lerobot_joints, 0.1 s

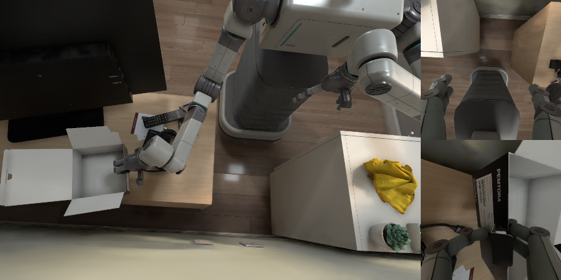R joints 36 15 14 89 -22 -90 56, 599 -641 95, 13 -59 -80, 17 -78 60, 4, tips 0 -13 129, 12 7 131, -12 7 130. L joints 106 19 -68 114 -84 110 6, 382 -6 346, 0 0 -100, 0 -100 0, 126, tips 0 75 145, 12 -74 147, -12 -74 147. Torso joints 114. Camera 758 -394 967, -33 7 -94, -5 99 9
{"right_j1.pos": 36.4, "right_j2.pos": 14.9, "right_j3.pos": 14.4, "right_j4.pos": 88.8, "right_j5.pos": -22.5, "right_j6.pos": -90.4, "right_j7.pos": 56.3, "right_grip.pos": 3, "right_thumb_x.pos": 0.0, "right_thumb_y.pos": -13.4, "right_thumb_z.pos": 129.1, "right_index_x.pos": 11.5, "right_index_y.pos": 7.2, "right_index_z.pos": 130.6, "right_middle_x.pos": -11.5, "right_middle_y.pos": 7.4, "right_middle_z.pos": 130.4, "left_j1.pos": 105.7, "left_j2.pos": 18.7, "left_j3.pos": -68.5, "left_j4.pos": 113.7, "left_j5.pos": -83.8, "left_j6.pos": 110.0, "left_j7.pos": 5.7, "left_grip.pos": 100, "left_thumb_x.pos": 0.0, "left_thumb_y.pos": 75.1, "left_thumb_z.pos": 145.4, "left_index_x.pos": 11.5, "left_index_y.pos": -74.1, "left_index_z.pos": 146.5, "left_middle_x.pos": -11.5, "left_middle_y.pos": -74.1, "left_middle_z.pos": 146.5, "t1.pos": 114.0}

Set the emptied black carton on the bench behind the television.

{"right_j1.pos": 39.8, "right_j2.pos": 18.5, "right_j3.pos": 16.4, "right_j4.pos": 81.0, "right_j5.pos": -21.5, "right_j6.pos": -87.1, "right_j7.pos": 57.1, "right_grip.pos": 0, "right_thumb_x.pos": 0.0, "right_thumb_y.pos": -10.2, "right_thumb_z.pos": 127.7, "right_index_x.pos": 11.5, "right_index_y.pos": 4.0, "right_index_z.pos": 128.2, "right_middle_x.pos": -11.5, "right_middle_y.pos": 3.8, "right_middle_z.pos": 128.4, "left_j1.pos": 105.7, "left_j2.pos": 18.7, "left_j3.pos": -68.4, "left_j4.pos": 113.8, "left_j5.pos": -83.8, "left_j6.pos": 110.0, "left_j7.pos": 5.7, "left_grip.pos": 100, "left_thumb_x.pos": 0.0, "left_thumb_y.pos": 75.2, "left_thumb_z.pos": 145.4, "left_index_x.pos": 11.5, "left_index_y.pos": -74.1, "left_index_z.pos": 146.5, "left_middle_x.pos": -11.5, "left_middle_y.pos": -74.1, "left_middle_z.pos": 146.5, "t1.pos": 114.0}
